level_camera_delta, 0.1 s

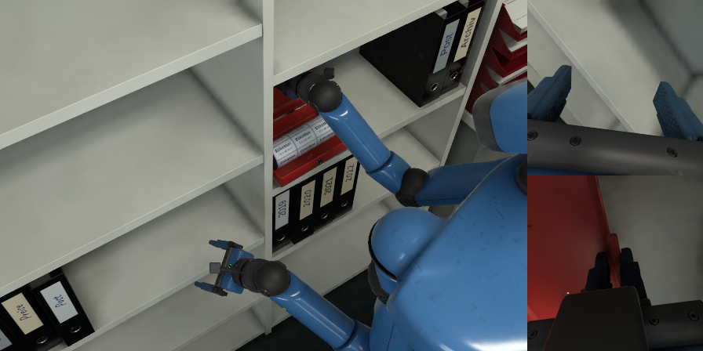R 10 1102 1203, -56 26 79, -15 -97 21, 16. L -141 1334 748, -68 56 47, 31 -36 88, 94. Camera 2214, -1 79 61, 100 1 0

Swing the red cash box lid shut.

R500500500500500500498 L500500500
